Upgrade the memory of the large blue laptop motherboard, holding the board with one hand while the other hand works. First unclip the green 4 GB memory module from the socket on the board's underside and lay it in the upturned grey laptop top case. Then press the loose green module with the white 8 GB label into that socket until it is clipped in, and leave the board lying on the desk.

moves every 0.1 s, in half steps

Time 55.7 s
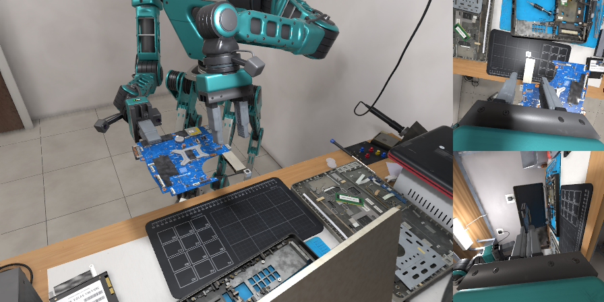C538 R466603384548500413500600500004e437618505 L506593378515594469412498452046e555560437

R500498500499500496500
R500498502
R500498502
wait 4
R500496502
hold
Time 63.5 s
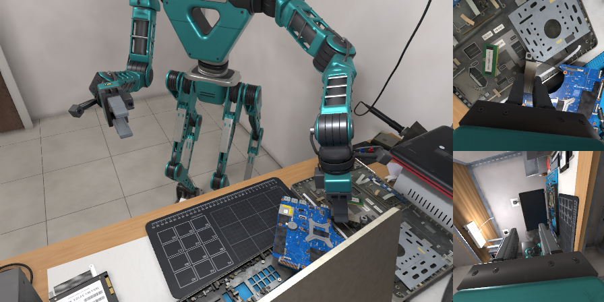C538 R447599396548499412501600500043e426623514 L569635366527595485473493404022e571574445

L498516500496500501500
L498514500
L500510500
L500506500
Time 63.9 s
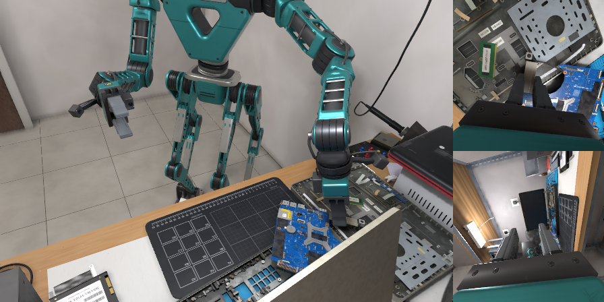C538 R447599396548499412501600500043e426623514 L569638366528595484473492404022e571575445

L500502500498500502520
L500500500
hold
hold
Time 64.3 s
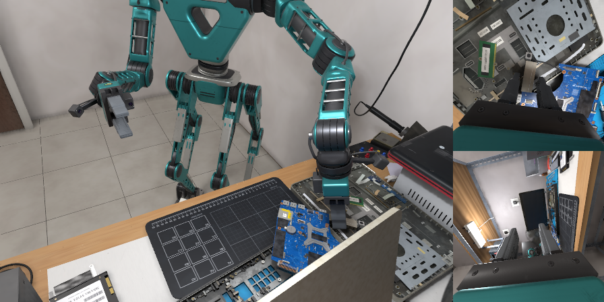C538 R447599396548499412501600500043e426623514 L569638366527595484473491404041e571576446

hold
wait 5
L500502500
hold
L500502500
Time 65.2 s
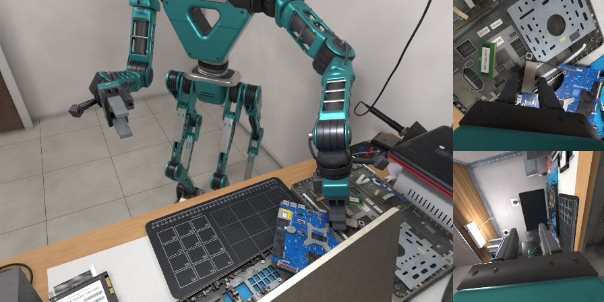C538 R447599396548499412501600500043e426623514 L569638366527595484473491404042e572576446

hold
hold
L498496500
L496492501500500500504
L496484503
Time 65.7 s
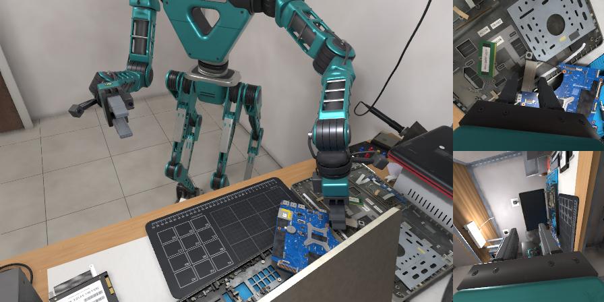C538 R447599396548499412501600500043e426623514 L569638366527595483473491404042e572575446

L495478507500500500509
L490470512498500502500
L487462518497502505505
L486454525495504507500
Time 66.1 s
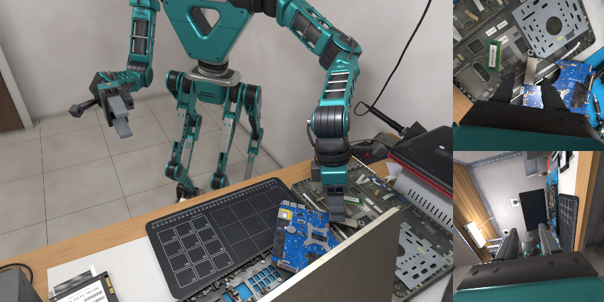C538 R447599396548499412501600500043e426623514 L567631368525595482472489405056e577573448

L483450533493504509505
L480448540492504514500
L481446544491504516505
L479444544489506516500
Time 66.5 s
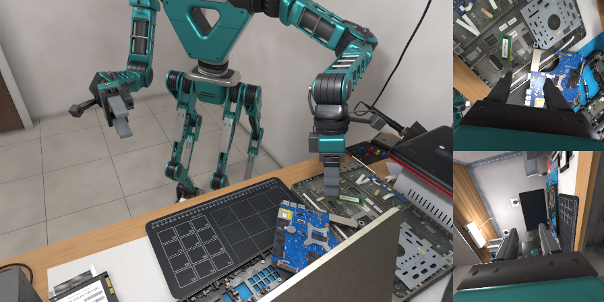C538 R447599396548499412501600500043e426623514 L563619377516595475471480406066e589570455

L479448544490506514503
L482456538492504512500
L487464529494504511500
L491476520495502509500
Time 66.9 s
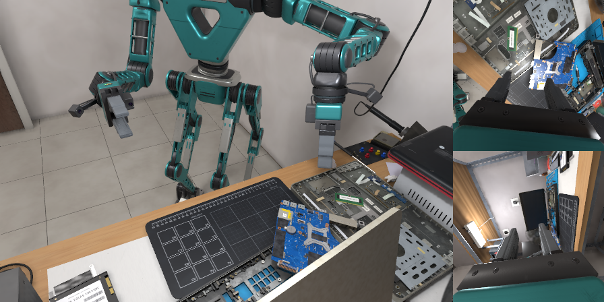C538 R447599396548499412501600500043e426623514 L559609385506594467469471409069e598566463

L494484511497502505500
L495492507
hold
hold
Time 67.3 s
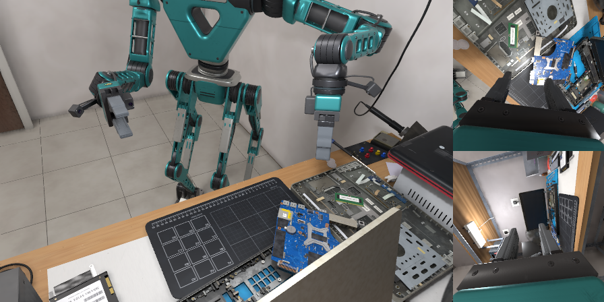C538 R447599396548499412501600500043e426623514 L558607387504594466469469410069e599565464

hold
hold
hold
hold
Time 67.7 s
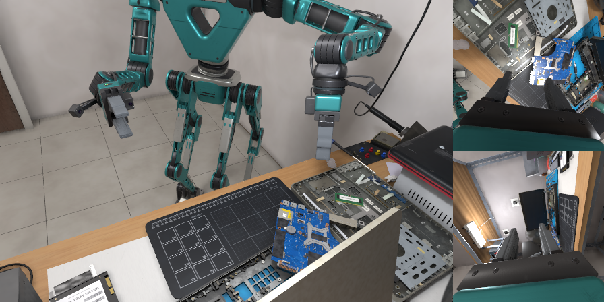C538 R447599396548499412501600500043e426623514 L558607387504594466469469410069e599565464

hold
hold
hold
hold
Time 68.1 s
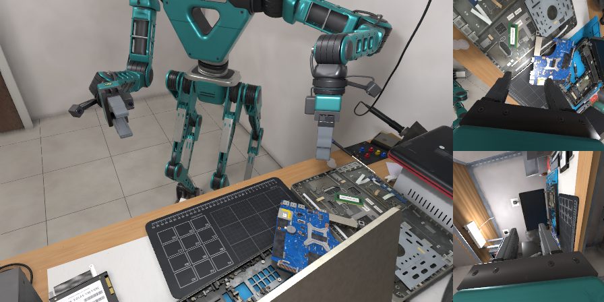C538 R447599396548499412501600500043e426623514 L558607387504594466469469410069e599565464

done
